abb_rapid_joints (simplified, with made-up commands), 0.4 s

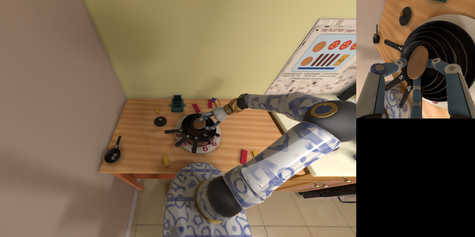R joints 67 41 54 112 13 56 66, 448 -2 123, 1 71 -71, 0 -71 -71, 42, tips 0 -29 148, 24 16 146, -22 17 146. Torso joints 569. Base. Head 0 52. Camera 15 152 707, 62 0 -78, 0 -100 0
MoveAbsJ [66.8,41.4,54.3,112.0,12.7,55.5,65.5], v10, fine, tool0;
g_MoveTo 41.6;
Set_thumb [0.0,-29.5,147.9];
Set_index [24.4,16.4,146.1];
Set_middle [-22.0,16.7,145.8];
Set_torso [569.3];
Set_base [0.0,0.0,0.0];
Set_head [0.0,51.6];

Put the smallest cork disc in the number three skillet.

MoveAbsJ [63.2,32.8,52.1,112.9,8.9,54.1,70.3], v100, fine, tool0;
g_MoveTo 43.4;
Set_index [26.3,10.3,147.5];
Set_middle [-29.1,9.4,147.5];
Set_base [0.0,-0.2,0.0];
